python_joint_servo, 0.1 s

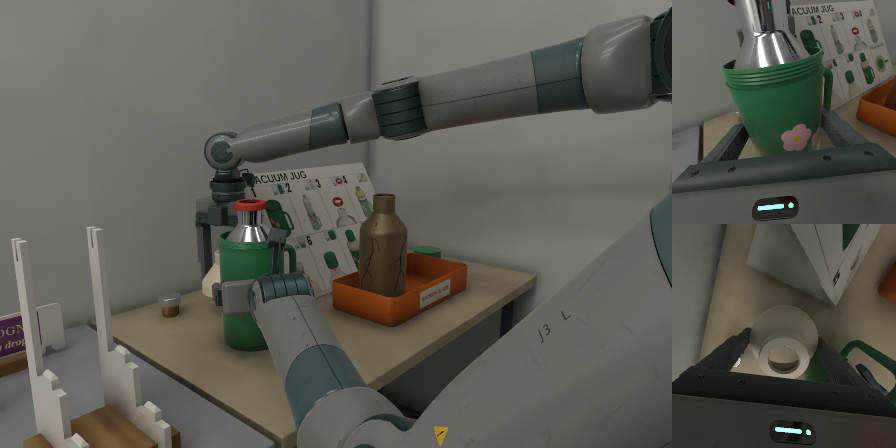R joints 82 27 -98 44 93 -76 115, 791 -340 66, 0 0 -100, -99 14 0, 115. L joints 35 -2 -52 76 -152 23 -2, 705 -258 91, 59 -77 -24, -80 -61 0, 109. Torso joints 732. Camera 295 502 387, 31 -93 -21, -95 -31 0
right.servo_j([1.428, 0.464, -1.718, 0.759, 1.630, -1.328, 2.005])
right.gripper.move(0.115)
left.servo_j([0.609, -0.033, -0.916, 1.335, -2.660, 0.407, -0.027])
left.gripper.move(0.109)
torso.move(0.732)

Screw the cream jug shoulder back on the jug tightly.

right.servo_j([1.538, 0.484, -1.739, 0.829, 1.669, -1.412, 2.008])
right.gripper.move(0.105)
left.servo_j([0.609, -0.034, -0.916, 1.333, -2.659, 0.408, -0.027])
left.gripper.move(0.099)
